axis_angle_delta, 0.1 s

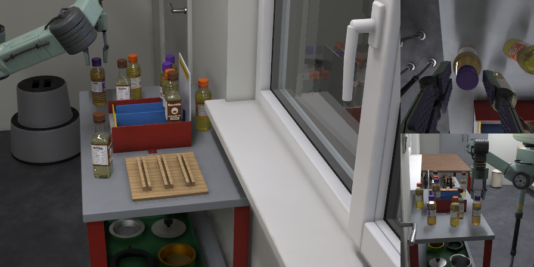R 570 65 164, 0 0 -100, 97 -25 0, 43. Base. Camera 61 -1822 816, 38 82 -43, 91 -42 0

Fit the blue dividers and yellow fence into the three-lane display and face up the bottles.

position: 0.0 0.0 -0.5; rotation: 0.91 0.01 -0.41 0.1; gripper: 1.8
base: 0.0 0.0 0.0
